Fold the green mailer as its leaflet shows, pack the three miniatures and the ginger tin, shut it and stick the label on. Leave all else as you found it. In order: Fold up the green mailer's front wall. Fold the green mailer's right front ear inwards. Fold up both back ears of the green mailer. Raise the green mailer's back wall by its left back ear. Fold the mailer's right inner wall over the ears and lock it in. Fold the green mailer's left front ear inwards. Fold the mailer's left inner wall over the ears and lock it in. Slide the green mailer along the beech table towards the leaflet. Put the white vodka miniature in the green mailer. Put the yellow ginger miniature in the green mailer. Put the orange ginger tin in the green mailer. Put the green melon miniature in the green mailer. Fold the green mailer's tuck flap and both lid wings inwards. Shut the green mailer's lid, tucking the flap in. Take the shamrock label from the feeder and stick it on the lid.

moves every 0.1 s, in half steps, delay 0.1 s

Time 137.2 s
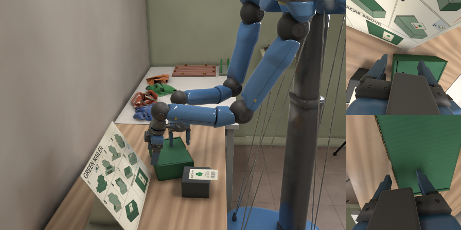C523 R499696625499600500402499479070e567641669 L471684577478596518483478596083e562634575

R502502500500500498500 L529480419485498506500
L520484440489498505500
L511492469
L503498490
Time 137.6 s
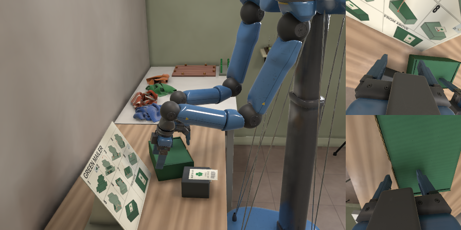C523 R499696625499600500402499479070e566641669 L477679561474596510482485597083e569638571

L500500498498500500500
hold
hold
R502474504500504500500 L524492499498498504460
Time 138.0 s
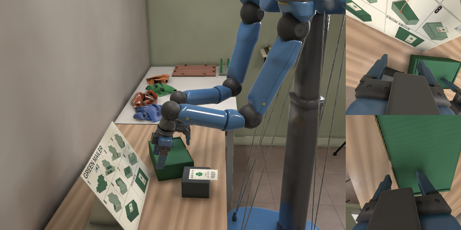C523 R499696625499600500402499479070e566641669 L477679561474596509482486597083e569638571

R503450510498510502500 L553482496493498507460
R505446529493526505500 L579472494491496509460
R507456547489542507500 L597466492491494511500
R506464555487548509500 L606464491489494513460
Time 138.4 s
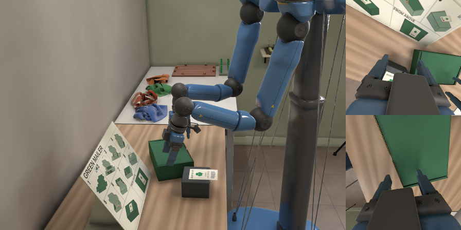C523 R500687629497600497400496494070e568642671 L490675559468595503481490598072e581642573

R506472557487550511500 L606464491487494513470
R504476557489550511500 L602468491489494513500
R504476555489550509500 L594470490489496511500
R504476555487550509500 L575476492491496509500
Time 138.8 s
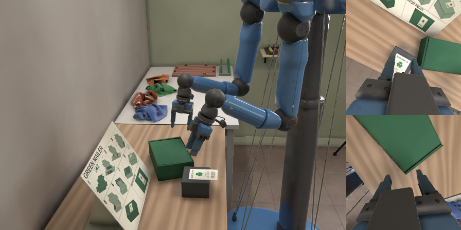C523 R501681641487599491404490527070e578645679 L510668558459591494477496597043e605646578

R504476555487548509500 L553482496493496505500
R504476557489548509500 L528490497
R502476559489550509500
R502476557489550511500 L498502500500500500500
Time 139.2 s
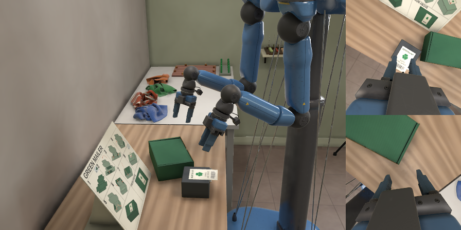C523 R502675654475596488425489566070e587646684 L523664556455589489475500597035e619645582

R504476557489550511500
R504476557489550509500
R506474559489550509500
R506474559489548511500
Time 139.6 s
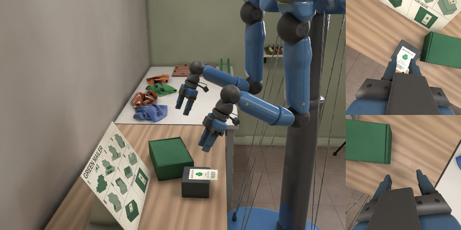C523 R503670666465593490453491588070e596645686 L522664556455589489475500597035e619645582

R504476559489548511500
R504480553489544509500
R504484543491536505500
R501490524496520504500
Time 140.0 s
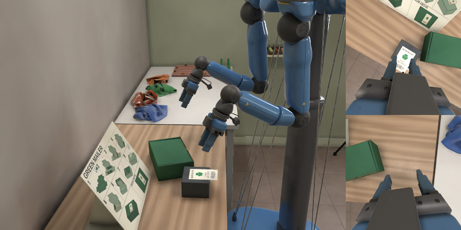C523 R504665680455589497491499600070e603645686 L522664556455589489475500597035e619645582

hold
hold
hold
hold
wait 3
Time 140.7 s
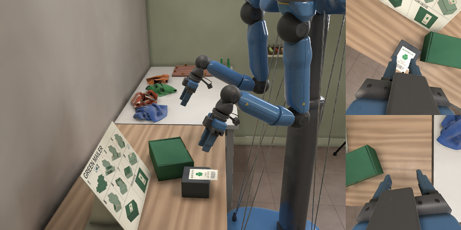C523 R504664681454589499496500600070e604645685 L522664556455589489475500597035e619645582

B497501502
B488504510
R500498498 B476508520
B464512529
B455516536
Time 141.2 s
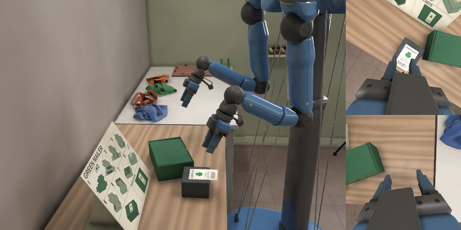C523 R506665677455589497493500600070e608645684 L528664553456589487472500596035e626645581

B449518542
R508496499 L508496499 B447518543
B449517542
B454515538
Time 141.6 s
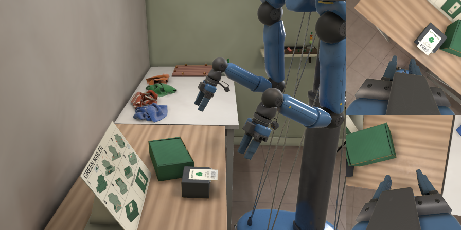C523 R527664659455589492481499598070e624645679 L564664538457589482461499592035e655645578

B462512532
B472509524
B484505514
hold
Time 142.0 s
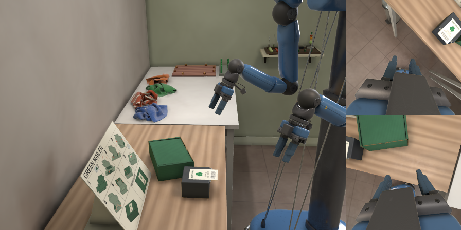C523 R543663647455589487471499596070e638645676 L592663531459589478452499588035e679645579

hold
hold
hold
hold
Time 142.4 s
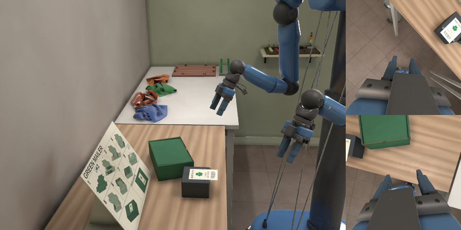C523 R543664646456589487471500596070e639645676 L593664530460589478451500587035e680645580

hold
hold
hold
hold
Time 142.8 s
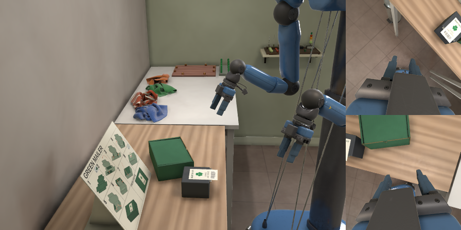C523 R544664646456589487470500596070e639645676 L594664530460589478451500587035e680645580

hold
R500502500 L500502500
R502512500e500514500 L502514500e500514500
R502530500e500532500 L502530500e500532500
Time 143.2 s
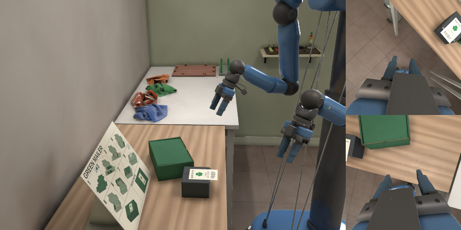C523 R543664646456589487470500596070e639645676 L593664530460589478451500587035e680645580

R502544500e502542500 L502542500e500542500
R500548500e504542500 L500548500e502542502
R498548500e502540500 L498548500e502540502
R498540500e500540500 L498540500e500540500
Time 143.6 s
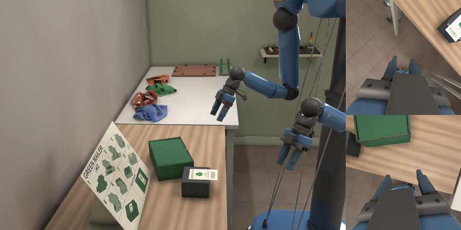C523 R544673646456589487470500596070e640653676 L594673530460589478451500587035e681653580

R500524500e494538497 L500524500e494538497
hold
hold
hold
